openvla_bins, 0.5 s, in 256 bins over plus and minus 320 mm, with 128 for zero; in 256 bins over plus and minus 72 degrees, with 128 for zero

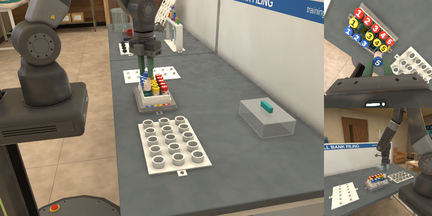R -57 -129 1033, 3 89 46, 83 24 -51, 26. Base. Camera 502, -3 -89 -46

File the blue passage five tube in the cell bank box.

129 147 138 128 128 128 49 128 128 128
